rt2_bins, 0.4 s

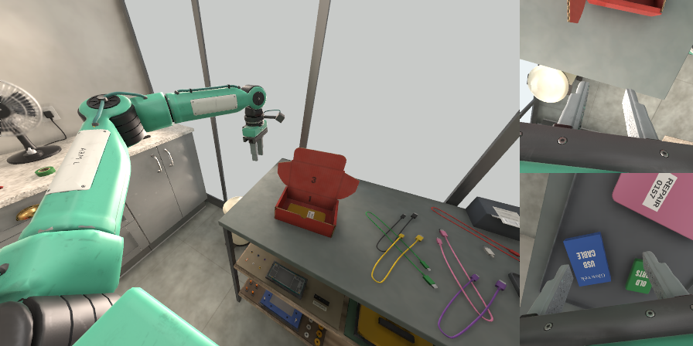R 482 -761 102, -1 0 -100, 88 47 -1, 81. L 666 304 226, 1 -8 -100, -100 -3 0, 40. Base. Camera 134 37 547, 74 36 -56, 44 -90 0

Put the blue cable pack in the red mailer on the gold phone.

0 121 93 127 129 128 132 66 128 128 128 128 128 128 162 128 128 128
